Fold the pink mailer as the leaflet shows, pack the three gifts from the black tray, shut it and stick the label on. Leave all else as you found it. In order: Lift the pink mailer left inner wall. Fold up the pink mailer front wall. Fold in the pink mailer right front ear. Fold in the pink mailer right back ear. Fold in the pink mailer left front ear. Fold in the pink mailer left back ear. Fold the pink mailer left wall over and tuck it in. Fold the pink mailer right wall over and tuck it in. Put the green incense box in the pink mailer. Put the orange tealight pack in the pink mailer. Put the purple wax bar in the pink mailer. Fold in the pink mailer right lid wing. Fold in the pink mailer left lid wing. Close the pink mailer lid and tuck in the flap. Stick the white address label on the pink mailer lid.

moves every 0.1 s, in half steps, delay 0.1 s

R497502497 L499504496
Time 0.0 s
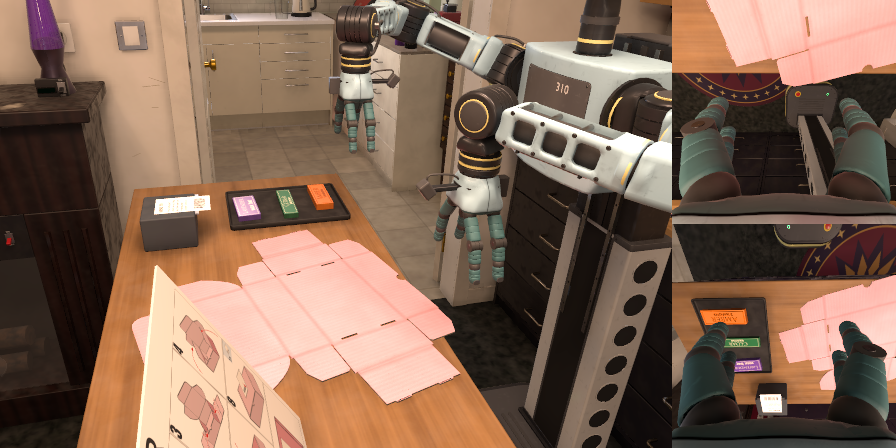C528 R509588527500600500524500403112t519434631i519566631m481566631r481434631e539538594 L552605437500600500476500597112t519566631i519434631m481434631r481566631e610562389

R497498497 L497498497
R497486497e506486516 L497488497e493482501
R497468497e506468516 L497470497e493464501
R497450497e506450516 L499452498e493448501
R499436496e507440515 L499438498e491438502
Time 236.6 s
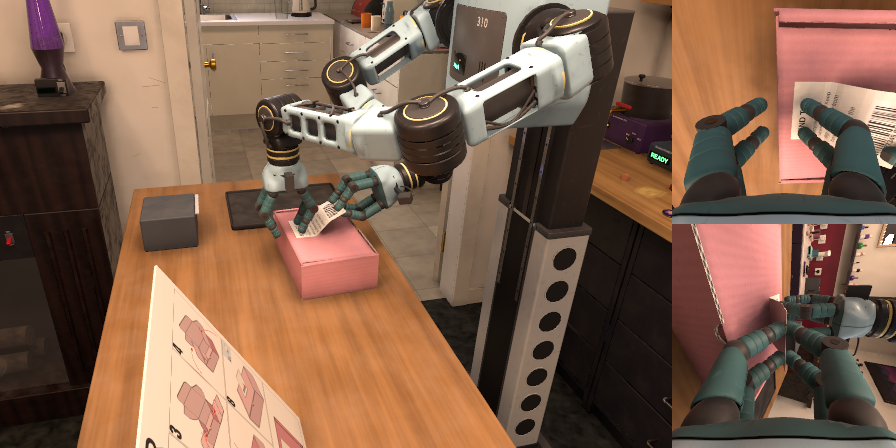C528 R502615500410531471471405490000t519495631i519506631m481506631r481494630e503570566 L477622491502600501595497532033t518525631i519475631m481475631r481524630e532561439

Rt500498500i500502500m500502500r500498500
Rt500496500i500504500m500504500r500496500 Lt501503502r500504503
Rt500490500i500509500m500510500r500490501
Rt500489500i500508500r500488501
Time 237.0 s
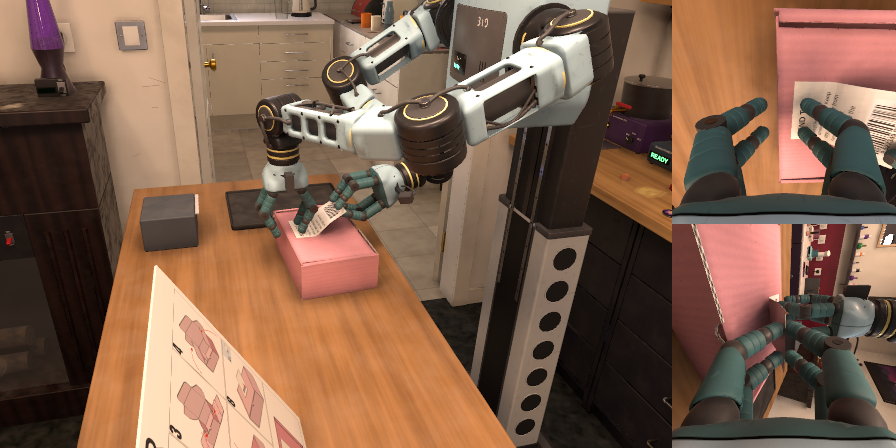C528 R503615500410531470471405490002t518492631i519510631m481509631r481491630e503570566 L477621491502600501595497532033t518524631i519475631m481475631r481524631e532561439

Rt500490500m500506500r500488501 Lr500505503
Rt500494500r500491501 Lt501504502
hold
Rt500499499i500497499m500498499r500498500
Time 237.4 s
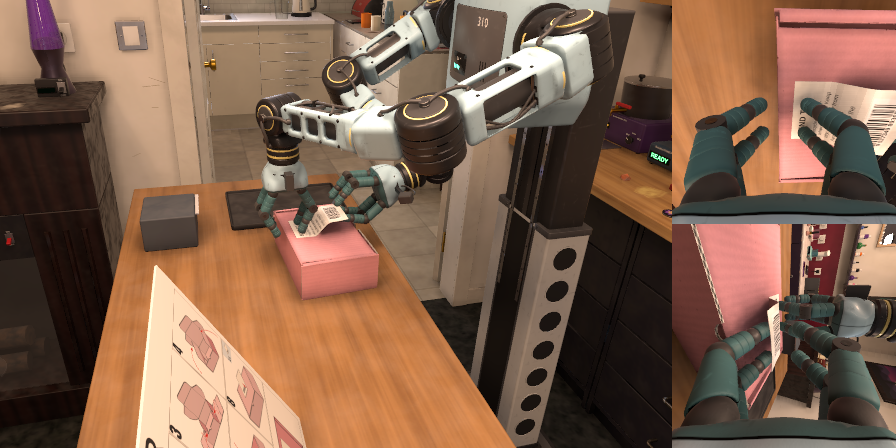C528 R502615500410531471471405490021t518480631i519516631m481516631r481479631e503570566 L477621491502600501595497532034t518525631i519475631m481475631r481525631e532561439

R499506498t500506498i500490497m500491497r500509497 Lr500505502
R506506500t500511497i500484494m500484494r500518495e503512513
R513508502t500513496i500482492m500482492r500520493e507518515 Lt501504501r500506502
R514506504t500508497i500489494m500488494r500513495e510522518
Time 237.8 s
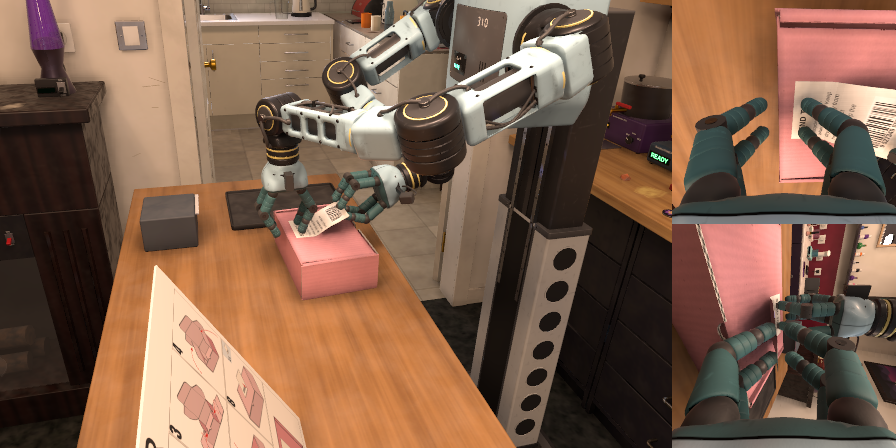C528 R503615500410531471471405490000t518488629i519503627m481503626r481489629e503571567 L477621490502600502595497531034t518526632i519475631m481475631r481525631e532561439

R520504504t500505499i500497499m500497499r500508497e511524517
R520502504t500502500i500501502m500501502r500504499e510522518 L500534497r500504502
R521500503t500501500i500504502m500503502r500502499e510520518 Lr500503502
R518500503t500501500i500505503m500505503r500501500e510518518 Lt501501501
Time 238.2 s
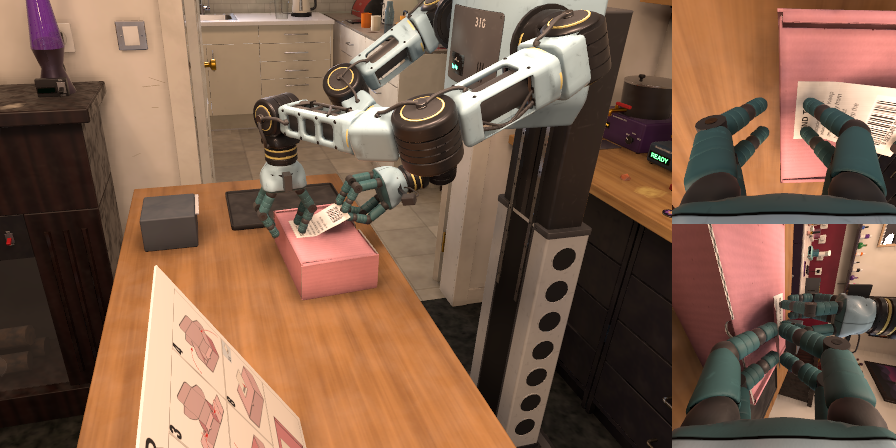C528 R505616501410531471471405490000t518486630i519503627m481503627r481487630e505575569 L476621491503600502595497532037t519528632i519475631m481475631r481528631e532561439

R517500501t501500500i500505502m500505502r500500499e510518518 Lr500501502
R514502501t500501500i500504502m500505502r500500499e510518518 Lt500499500i500501500m500501500r500499501
R514502501t500501499i500504501r500501499e510520518 Lt500494499i500506499m500507499r500493499
R514502501t500501499m500503501e511520519 Lt500492498i500509498m500509498r500490498
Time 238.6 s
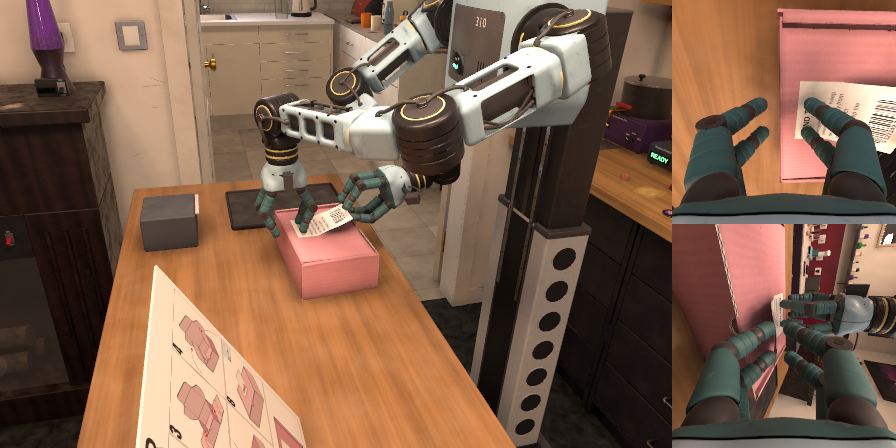C528 R506616501409531471471405490008t519483632i519508630m481508630r481482632e506577570 L477621491503600502595497532037t519528631i519475631m481475631r481528631e532561439

R514500501r500503499e511518519 Li500508498m500508497r500489498
R514500501i500502501m500502501e511518519 Li500504499m500504498r500491499
R514502501e511518519 Lt500496500i500499500m500499500r500494500
R514502501r500504498e511518519 Lt500497500i500497501m500497501r500496500
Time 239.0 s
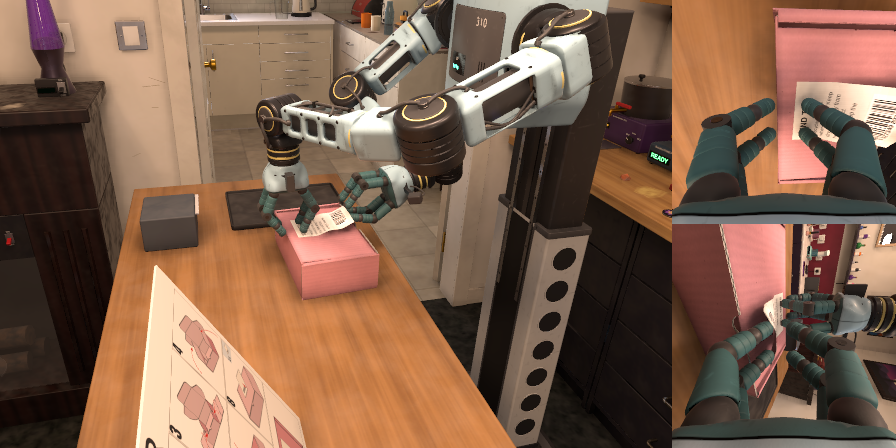C528 R507615502409530471471405491013t518481632i519511631m481511631r481480633e509580572 L477622491503600502595497532026t519525630i519483629m481483629r481525630e532561439

R514502501m500501500e513518521 Lt500498500i500496501m500496501r500497500
R514502501e514518520
R517502501r500504498e514518520 Lt500496500i500499500m500499500r500494500
R517502504t500500501i500505500m500505500e516520518 Lt500493500i500505499m500505499r500490500
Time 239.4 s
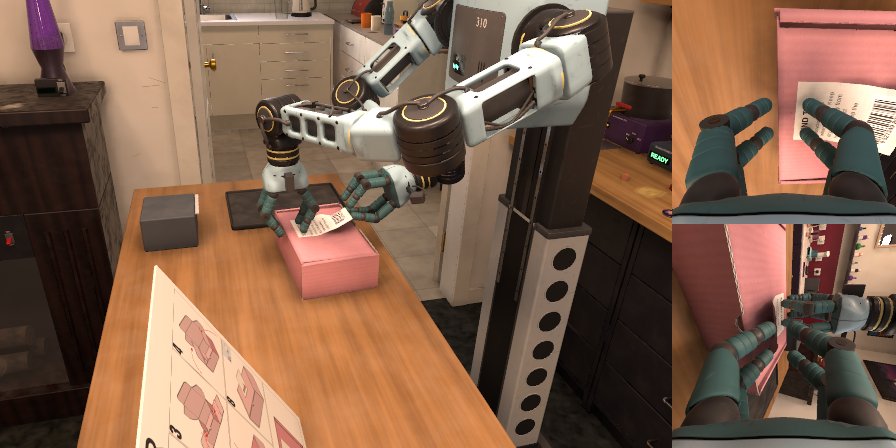C528 R509615502410530470471405491010t519484631i519511631m481511631r481482632e511583574 L477622491503600502595497532030t519526629i519480630m481480630r481526629e532561439

R515504503t500499500r500502499e517520520 Lt500492500i500507498m500507498r500489499
R511506501502500499500e517520520 Lt500495500m500505499
R508506501e514516517 Li500499500m500499500r500494500
Re509510513 Lt500499501i500496501m500496501r500497501
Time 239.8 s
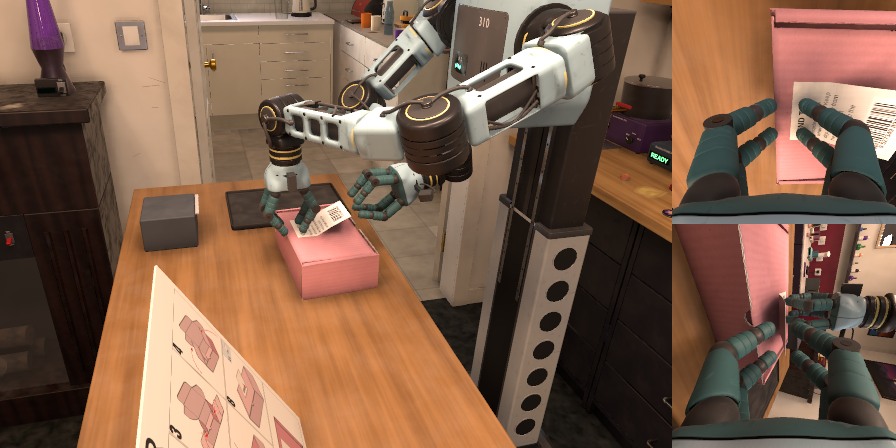C528 R513615503410531470471405490016t519484631i519516631m481516631r481484631e513586576 L478622491502600502595497532021t519523629i519485628m481485629r481522629e532561439

Lt500500501i500494501m500494501r500498501
Li500495501m500495501r500499501
Lt500500501i500496501m500496501r500499501
Li500497501m500497501r500499501
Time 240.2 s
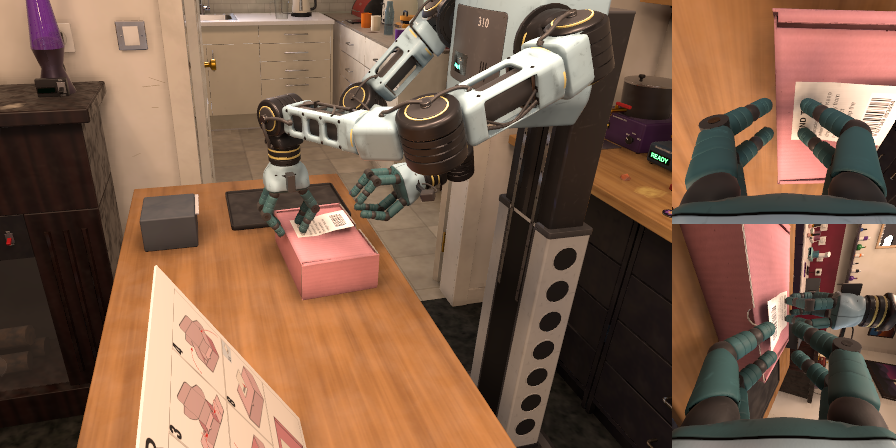C528 R513615504410531470471405490016t519483631i519516631m481516631r481484631e514586576 L477622491502600502595497532028t519524630i519480630m481480630r481524629e532561439

Lt500497500i500501500m500501500r500496500
Lt500496500i500504499m500504499r500493500
R493506495 Lt500495500i500505499m500505499r500492500
R490506495
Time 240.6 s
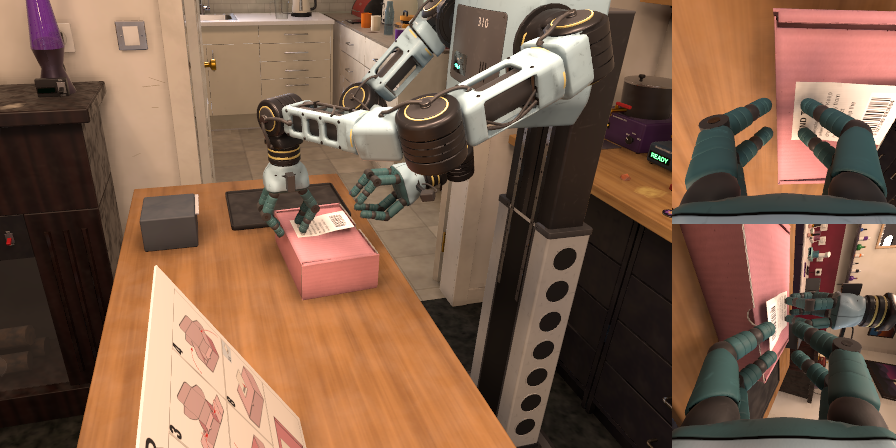C528 R513615504410531470471405490016t519483631i519516631m481516631r481484631e514586576 L478622491502600502595497532026t519524629i519481629m481481629r481524629e532561439

Li500501500m500501500r500494500
Lt500498501i500498501m500498501r500496501
Lt500499501i500496501m500496501r500498501
Li500496501m500496501r500499501
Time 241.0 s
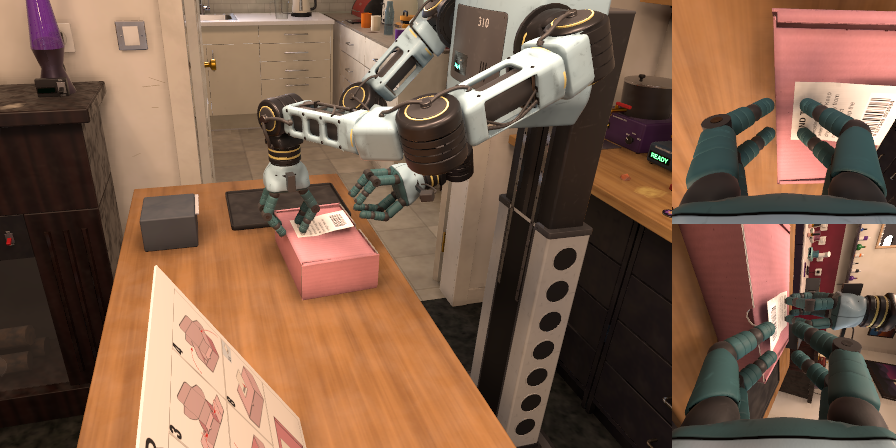C528 R513615504410531470471405490016t519483631i519516631m481516631r481484631e514586576 L478622491502600502595497532027t519524630i519481630m481481630r481524629e532561439

Lt500499501i500496501m500496501
R491504502 Lt500500501r500499501
R469498537502500496500e501502572 L493520495497500505500i500498500m500498500r500499501
R440490575502500493500e508498638 L495510497497502505500t500499501r500498501
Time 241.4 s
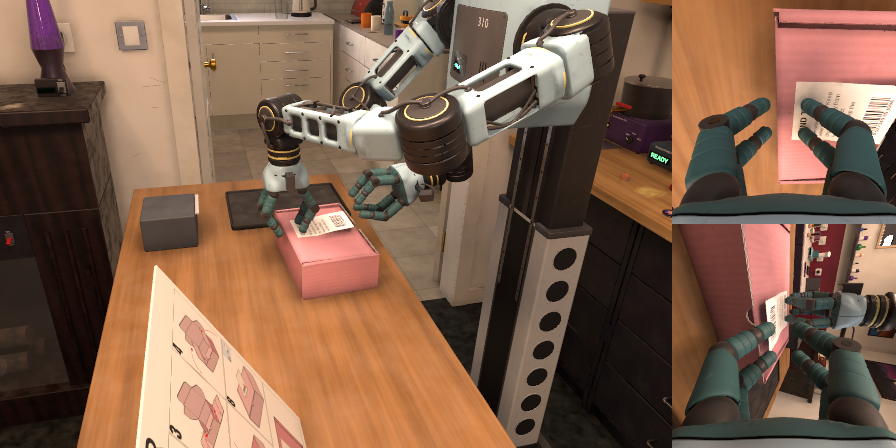C528 R513615504410531470471405490016t519483631i519516631m481516631r481484631e514586576 L477622491502600502595497532031t519525630i519478631m481478631r481525629e532561439

R410486601504500489500e505476675 L497494497t500498501i500501500m500501500r500497501
R388482606504500486500 L502480499t500496500i500503499m500503499r500495500
R375480596507500484500 L522466505e500480484
R368480586507502481500 L546456511t500502501i500496501m500496501r500503501
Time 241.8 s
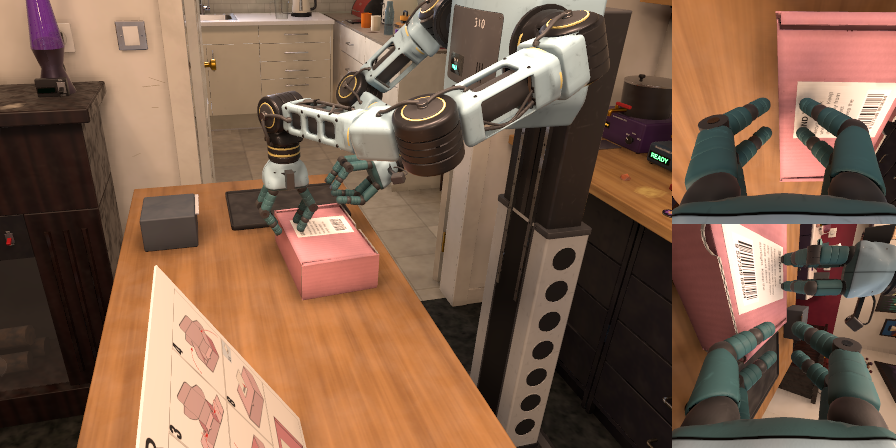C528 R498613519412538471464408488016t519483631i519516631m481516631r481484631e513583598 L477620491501600500595499531028t519523631i519479630m481479630r481522630e532561438

R366482577507502478500 L572466517500500500500t500503501
R359484573507502478500 L586482524i500496501m500496501
R356486568506500476500e507398591 L587506525
R359486563506500476500 L578524523
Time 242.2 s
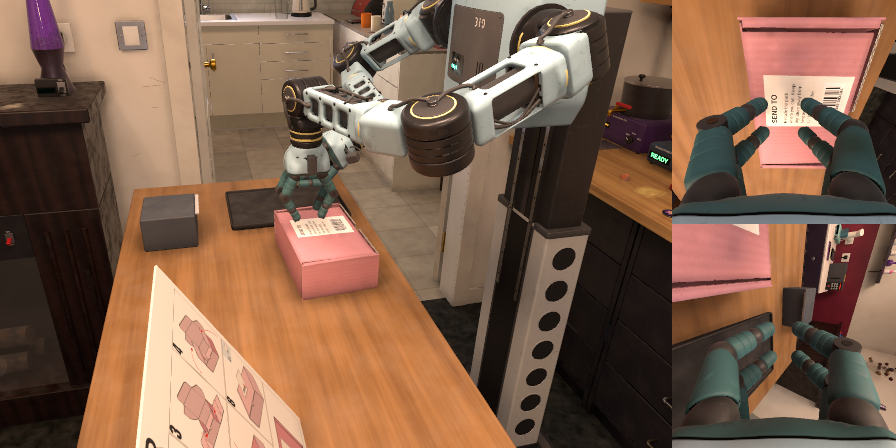C528 R477610532417550473453413484016t519483631i519516631m481516631r481484631e511568617 L488614494499600500595501531033t519525631i519475631m481475631r481525631e535559433

R396490544 L553538516
R441494524502502490500 L532544507
L514542501
L504536499
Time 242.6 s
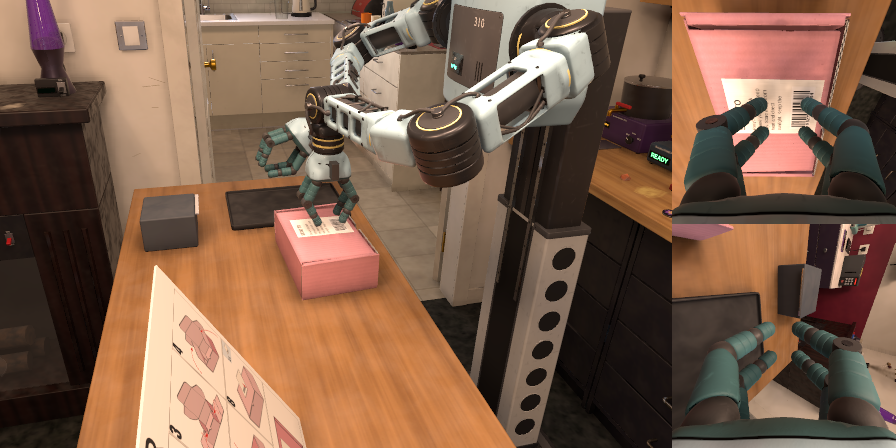C528 R461609540422557475445418482016t519483631i519516631m481516631r481484631e511557624 L497620497500600500595500531034t519525631i519475631m481475631r481525631e538563431

L500528497
L497522497
hold
Lm500499501
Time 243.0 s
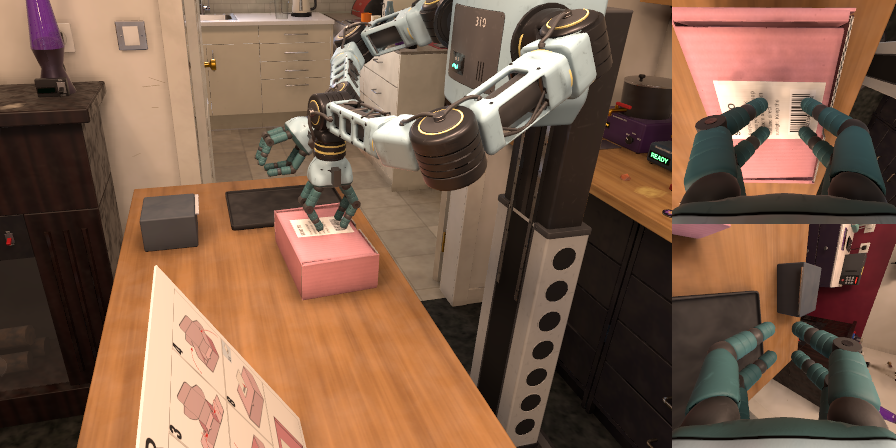C528 R461608540422557475445418483016t519483631i519516631m481516631r481484631e511557624 L497622497499600500595501531033t519525631i519476630m481476630r481525631e538563431

Li500498501m500498501
L500520497
hold
Lt500501500i500497502m500497502
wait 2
Li500496502
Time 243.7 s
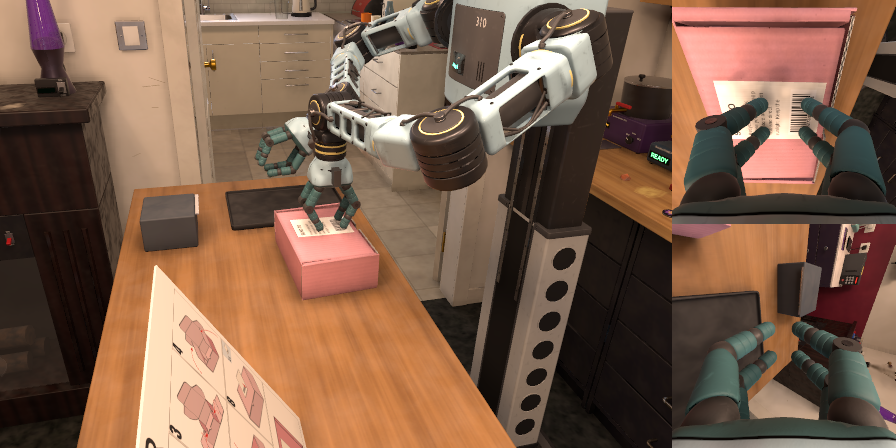C528 R461608540422557475445418483016t519483631i519516631m481516631r481484631e511557624 L497622497498600500595502531033t519526631i519476630m481476630r481525631e538563431

Lm500496502
hold
Li500496502
hold
Li500495502m500496502
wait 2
Rt500488500i500513500m500513500r500487500 L497502497t500511500i500482501m500482501r500512500
Rt500476500i500525500m500525500r500475500 L499482496t500517500i500473500m500473500r500517500
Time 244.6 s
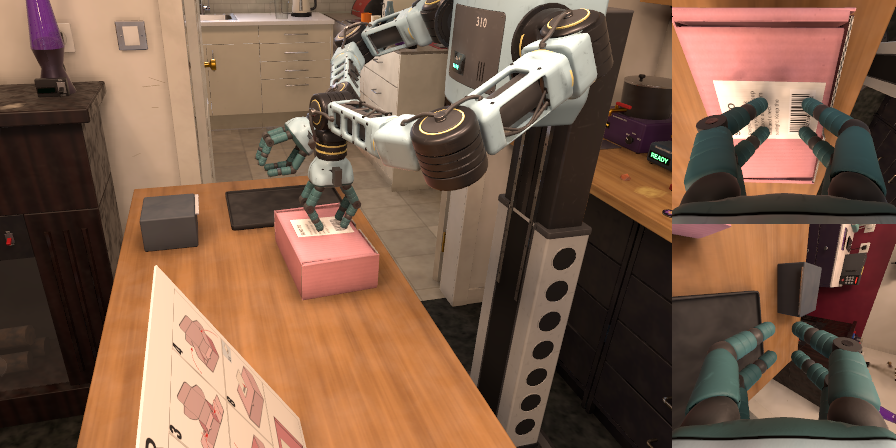C528 R461608540422557475445418483017t519483631i519516631m481517631r481483631e511557624 L497622497498600500595502531035t519526631i519475631m481475631r481526631e538563431

Rt500477500i500525500m500524500r500476500 L500448482i500470499m500471499r500515500
L507418462i500485498m500486498
Rt500494500 L521410435i500501499m500501499e517456452
Ri500503500 L533422412i500508500m500507500e535456436
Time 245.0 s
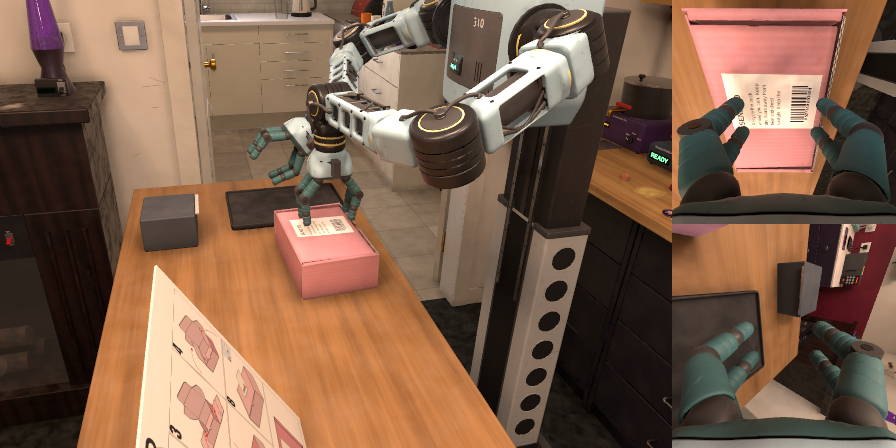C528 R461609540422558475445418483066t519459631i519541631m481541631r481459631e511557624 L498613494500600500595500531077t519542631i519449631m481449631r481541631e540559426

L537442392e553460426
L539456383
L540470377m500502500
L540478374
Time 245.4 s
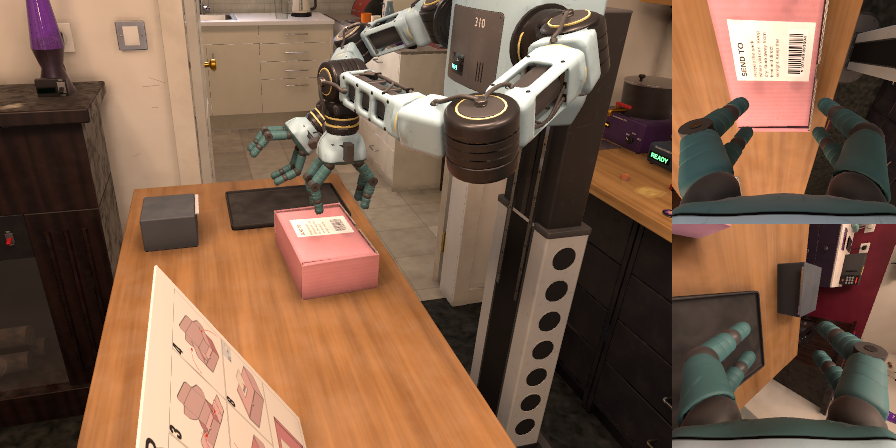C528 R461609540422557475445418483069t519457631i519543631m481542631r481458631e511558624 L503604481499600501595500531070t519543631i519456631m481456631r481542631e547555416

L543484374i500501500
L539488380
L530494412
hold
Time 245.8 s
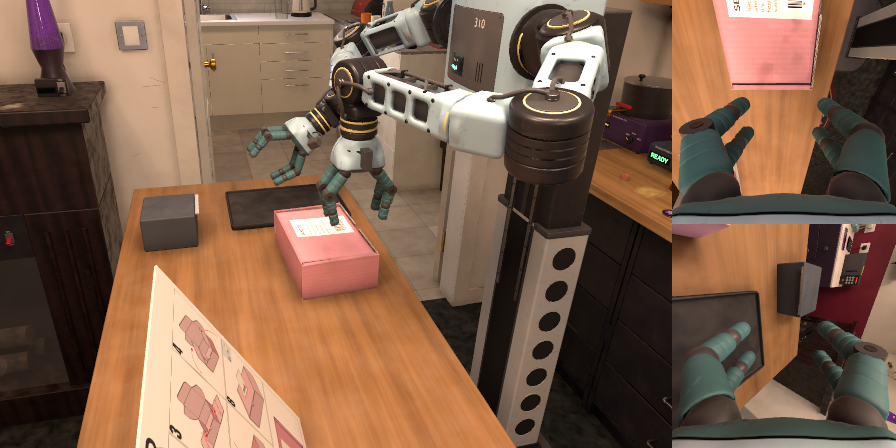C528 R461609540422557475445418483069t519457631i519543631m481542631r481458631e511557624 L511600459499600501595500531070t519543631i519457631m481456631r481542631e567549404

hold
hold
hold
hold
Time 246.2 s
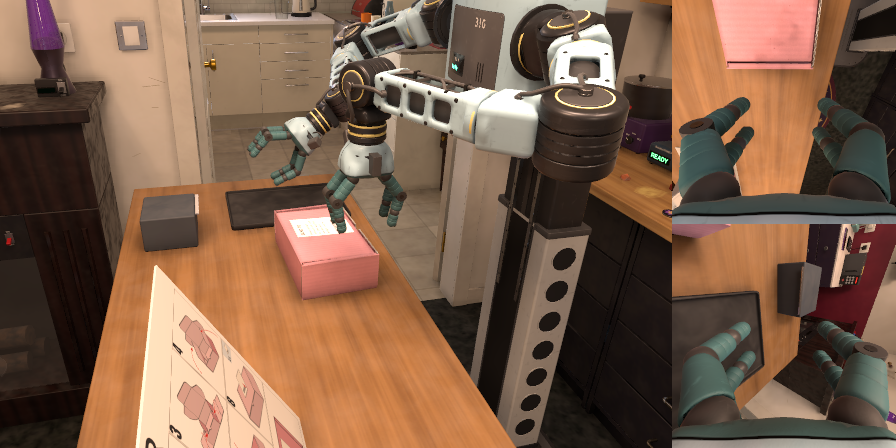C528 R461609540422558475445418483069t519457631i519543631m481542631r481458631e511557624 L512600455500600500595500531070t519543631i519457631m481456631r481542631e569548403

hold
R500502497
R502502496 L500504494
hold
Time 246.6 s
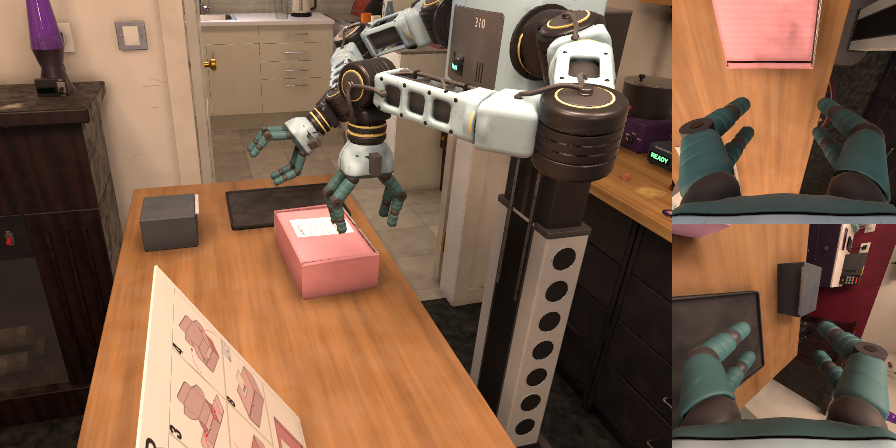C528 R461609540422558475445418483069t519457631i519543631m481542631r481458631e511557624 L512600455500600500595500531070t519543631i519457631m481456631r481542631e569548403

hold
hold
hold
hold
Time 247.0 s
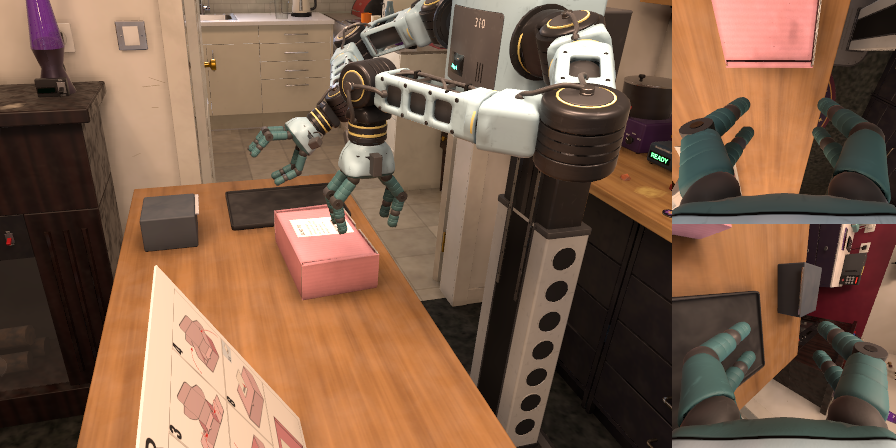C528 R462608540422558475445418483069t519457631i519543631m481542631r481458631e511558624 L513600455500600500595500531070t519543631i519457631m481456631r481542631e569548403

R497502497
hold
hold
hold
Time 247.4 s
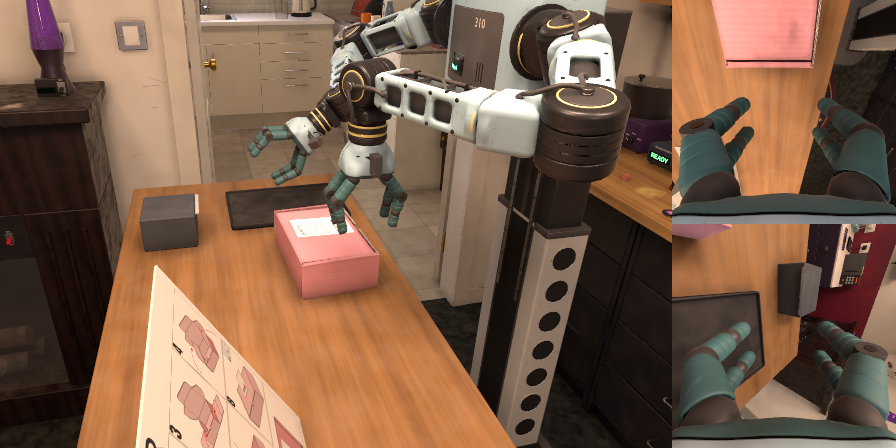C528 R462608540422558475445418483069t519457631i519543631m481542631r481458631e511558624 L512600455500600500595500531070t519543631i519457631m481456631r481542631e569548403

hold
hold
hold
hold
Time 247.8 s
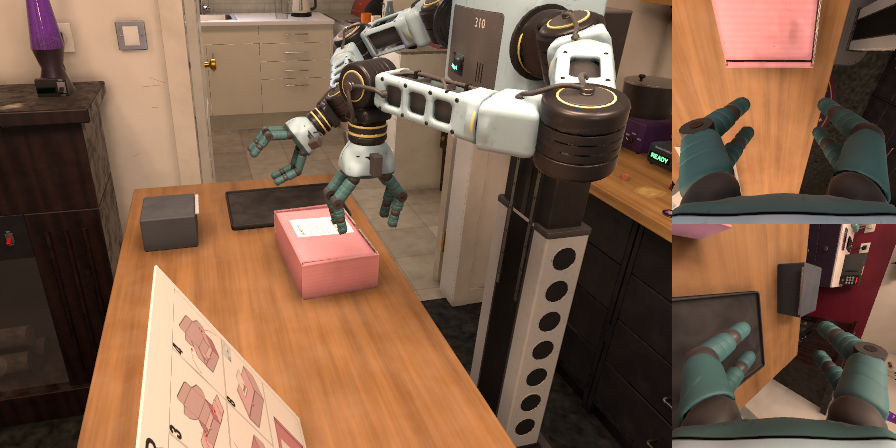C528 R462608540422558475445418483069t519457631i519543631m481542631r481458631e511558624 L512600455500600500595500531070t519543631i519457631m481456631r481542631e569548403

done
